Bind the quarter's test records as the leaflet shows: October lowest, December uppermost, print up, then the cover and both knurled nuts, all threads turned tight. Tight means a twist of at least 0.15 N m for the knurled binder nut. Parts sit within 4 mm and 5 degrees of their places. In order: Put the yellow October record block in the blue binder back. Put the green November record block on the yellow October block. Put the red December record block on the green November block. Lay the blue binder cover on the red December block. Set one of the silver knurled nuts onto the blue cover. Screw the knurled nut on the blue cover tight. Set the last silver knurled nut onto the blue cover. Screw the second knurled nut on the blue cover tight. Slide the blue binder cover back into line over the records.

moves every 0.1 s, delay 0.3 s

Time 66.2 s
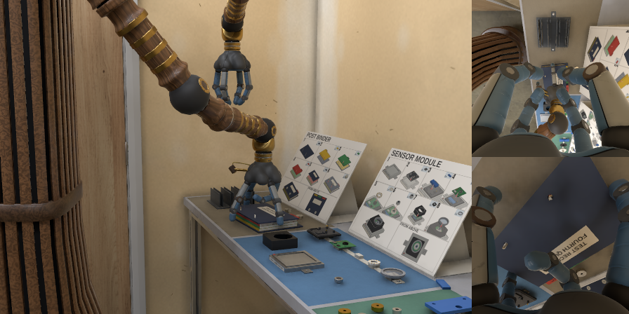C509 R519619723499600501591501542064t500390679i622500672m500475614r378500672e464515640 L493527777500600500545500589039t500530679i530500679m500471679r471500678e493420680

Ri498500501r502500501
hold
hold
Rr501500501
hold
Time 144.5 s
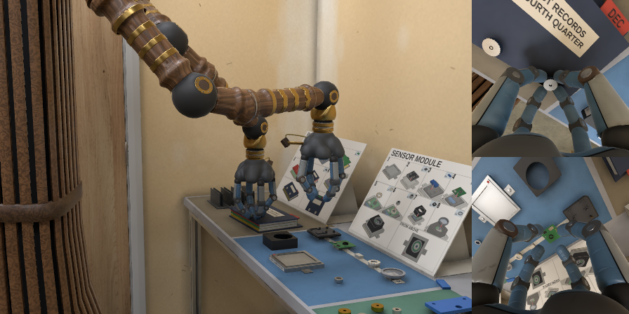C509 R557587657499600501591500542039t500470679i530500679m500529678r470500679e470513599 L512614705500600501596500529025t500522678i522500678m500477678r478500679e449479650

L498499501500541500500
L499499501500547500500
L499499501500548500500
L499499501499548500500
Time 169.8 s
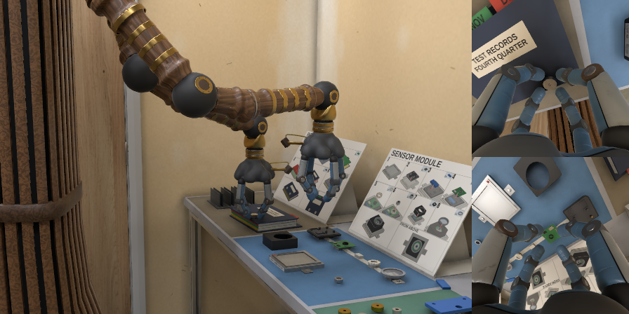C509 R557587657499600501591500542039t500470679i530500679m500529678r470500679e470513599 L511614705500600500566500425035t500527679i527500678m500473678r473500679e429500656

L499500502t500495500i496500500m500504500r505500500
L499501502t500495500
Lt500495500i496500500m500504500r505500500
Lt500495500i496500500m500504500r505500500
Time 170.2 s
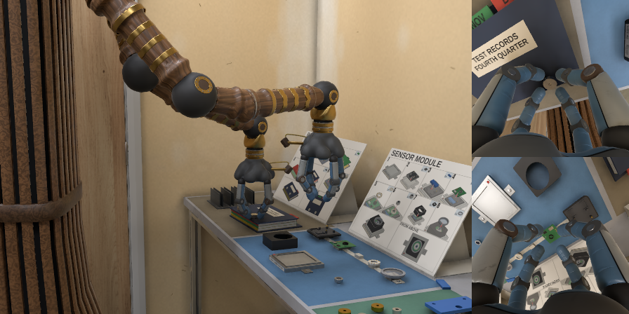C509 R557587657499600501591500542039t500470679i530500679m500529678r470500679e470513599 L511614705500600500567500426032t500526679i527500678m500473679r474500679e430500656

L498500502500502500500t500495500i496500500m500504500r505500500
L498500502500504500500i495500500m500505500r505500500
L498500502500504500500t500500499i495500500m500505500r500500499
L499501502500504500500i498500500m500500499
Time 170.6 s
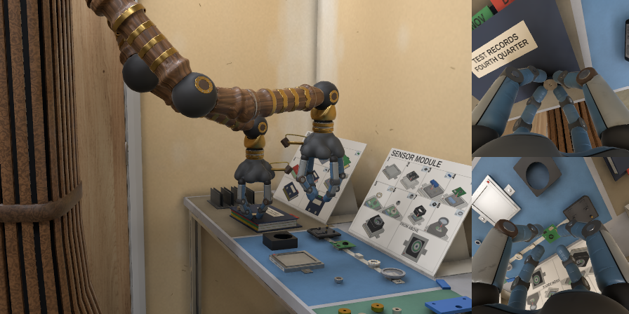C509 R557587657499600501591500542039t500470679i530500679m500529678r470500679e470513599 L511614705500600500567500425022t500520679i522500679m500478679r479500679e430501656

L499501501500504500500t500489495i489500494m500511494r514499493
L499500501500507500500t500481490i479500486m501522486r526499485
L499500501500522500500t500479488i475500483m500526483r530499482
L498500502500537499500t500478487i473501481m500529481r531500480
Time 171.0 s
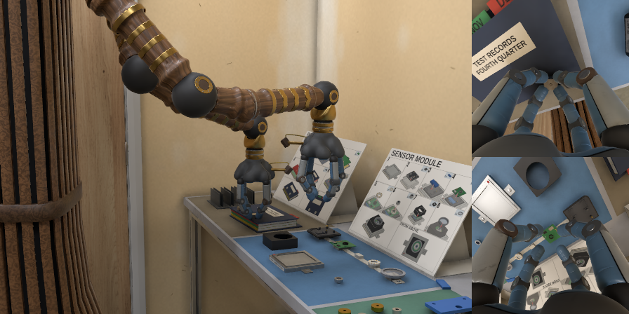C509 R557587657499600501591500542039t500470679i530500679m500529678r470500679e470513599 L511614706500600500563500422020t500520679i519500679m500480679r479501679e429501657

L498500502500544499500t500478487i472502481m501530480r532500479
L498500502500545500500
L499501502500545500500
L499501502500545500500
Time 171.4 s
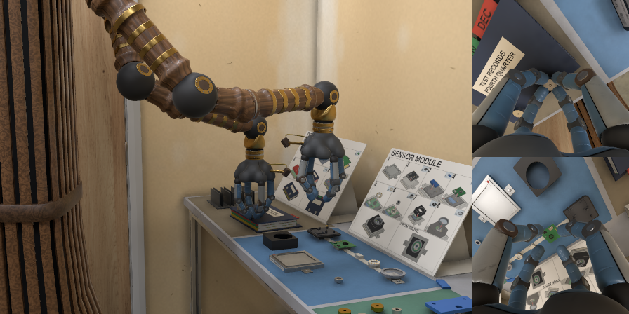C509 R558587657499600501591500542039t500470679i530500679m500529678r470500679e470513599 L511614705500600500535500406016t500517679i518499678m499481678r481500679e424506660

L499501502500545500500
L499501502500545500500
L500501502500545499500
L500501502500545499500
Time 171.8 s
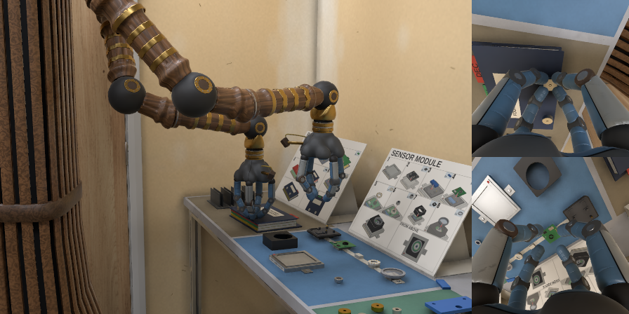C509 R557587657499600501591500542039t500470679i530500679m500529678r470500679e470513599 L511614705500600500461500408016t500517679i518499678m500481678r481500679e416517670

L500501502500545500500
L500501502499545500500
L500500502499545500500
L500500502499545499500
